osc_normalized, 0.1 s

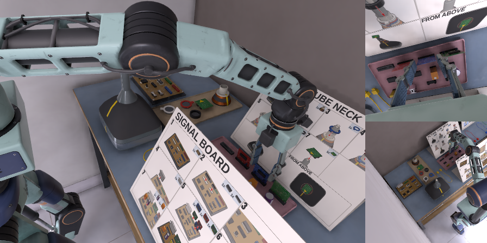R 662 -274 69, 4 0 -100, 3 -100 0, 60. Base. Camera 182 -525 624, 43 64 -64, 86 -51 6

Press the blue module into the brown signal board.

[0.004, 0.002, -0.007, 0.000, 0.000, 0.000, 0.13, 0.000, 0.000, 0.000]
